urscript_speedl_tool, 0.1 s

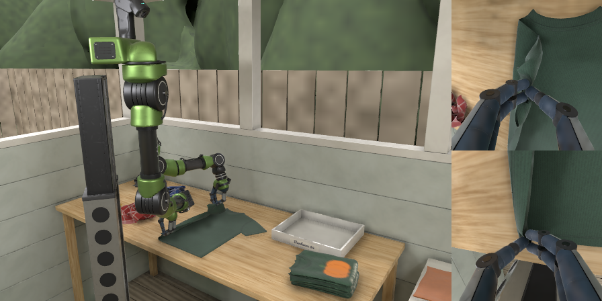R -309 810 1639, -26 95 19, 75 32 -57, 0, tips 0 -6 146, 12 7 146, -12 6 146. L -68 766 1881, -26 95 19, 75 32 -57, 0, tips 0 6 146, 12 -5 147, -12 -5 147. Base. Camera 1659, -1 25 97, 100 2 0

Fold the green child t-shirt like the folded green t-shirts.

speedl(in_tool([-0.001, 0.027, 0.023, 0.16, 0.06, -0.03]), a=5) # right
rq_move(255) # right
set_thumb([0.000, 0.000, 0.000]) # right
set_index([0.000, 0.000, 0.000]) # right
set_middle([0.000, 0.000, 0.000]) # right
speedl(in_tool([-0.003, 0.086, 0.062, 0.12, -0.01, 0.01]), a=5) # left
rq_move(255) # left
set_thumb([0.000, 0.000, 0.000]) # left
set_index([0.000, 0.000, 0.000]) # left
set_middle([0.000, 0.000, 0.000]) # left
set_base([0.000, 0.000, 0.00])
